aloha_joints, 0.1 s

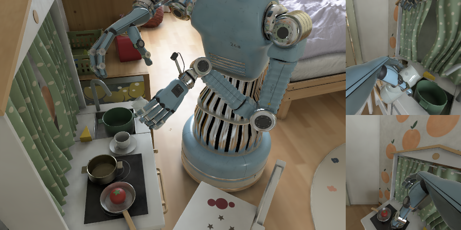R joints -4 135 51 141 59 -61 135, 567 -95 615, 22 46 -86, 95 -31 8, 108, tips 16 23 126, 25 155 127, 7 155 127, -11 156 122, -28 156 103. L joints 31 8 -63 130 140 84 -83, 447 -148 363, 18 -69 -70, -97 -23 -2, 51, tips 20 -58 130, 30 -126 130, 8 -125 128, -13 -124 125, -30 -145 105. Torso joints 96. Camera 984 345 961, -62 -44 -65, -58 82 0
[0.549, 0.142, -1.102, 2.273, 2.437, 1.468, -1.455, 0.47, 0.020, -0.058, 0.130, 0.030, -0.126, 0.130, 0.008, -0.125, 0.128, -0.013, -0.124, 0.125, -0.030, -0.145, 0.105, -0.064, 2.348, 0.890, 2.465, 1.030, -1.058, 2.362, 1.00, 0.016, 0.023, 0.126, 0.025, 0.155, 0.127, 0.007, 0.155, 0.127, -0.011, 0.156, 0.122, -0.028, 0.156, 0.103, 0.096]

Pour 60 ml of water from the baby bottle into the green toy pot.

[0.564, 0.119, -1.100, 2.254, 2.443, 1.494, -1.480, 0.33, 0.021, -0.071, 0.129, 0.030, -0.119, 0.130, 0.008, -0.119, 0.127, -0.012, -0.118, 0.125, -0.030, -0.145, 0.105, -0.064, 2.347, 0.889, 2.465, 1.029, -1.057, 2.362, 1.00, 0.016, 0.023, 0.126, 0.025, 0.155, 0.127, 0.007, 0.155, 0.127, -0.011, 0.156, 0.122, -0.028, 0.156, 0.103, 0.096]
